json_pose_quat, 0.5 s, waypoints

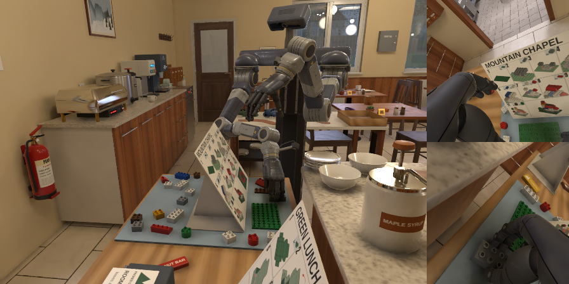R 526 53 29, 0 0 -100, 92 40 0, 28, tips 15 25 125, 24 68 126, 6 68 126, -10 40 66, -21 39 60. L 617 21 358, 0 0 -100, -64 76 0, 96, tips 15 12 123, 21 -106 124, 4 -106 125, -13 -107 122, -28 -104 102. Base. Camera 1532 240 548, -88 -39 -29, -40 92 -3
{"right": {"position": [0.526, 0.053, 0.029], "rotation": [0.001, 0.546, 0.837, 0.002], "gripper": 0.028, "thumb": [0.015, 0.025, 0.125], "index": [0.024, 0.068, 0.126], "middle": [0.006, 0.068, 0.126], "ring": [-0.010, 0.040, 0.066], "little": [-0.021, 0.039, 0.060]}, "left": {"position": [0.617, 0.021, 0.358], "rotation": [0.001, -0.343, 0.939, 0.000], "gripper": 0.096, "thumb": [0.015, 0.012, 0.123], "index": [0.021, -0.106, 0.124], "middle": [0.004, -0.106, 0.125], "ring": [-0.013, -0.107, 0.122], "little": [-0.028, -0.104, 0.102]}, "base": [0.000, 0.000, 0.000]}

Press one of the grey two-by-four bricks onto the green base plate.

{"right": {"position": [0.526, 0.053, 0.042], "rotation": [0.001, 0.546, 0.837, 0.001], "gripper": 0.011, "thumb": [0.018, 0.058, 0.112], "index": [0.022, 0.051, 0.120], "middle": [0.005, 0.051, 0.118], "ring": [-0.010, 0.040, 0.061], "little": [-0.020, 0.040, 0.055]}, "left": {"position": [0.617, 0.021, 0.357]}}
